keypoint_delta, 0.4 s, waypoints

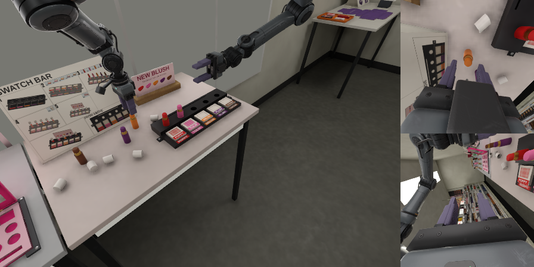R -27 363 745, -73 0 -68, 0 100 0, 46. L -319 494 716, 0 100 0, 70 0 -72, 48. Base. Camera 598, -3 67 74, 100 4 0

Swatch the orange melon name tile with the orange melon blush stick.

R500500500500500500500500500 L502564499500500498501500498 B500500500
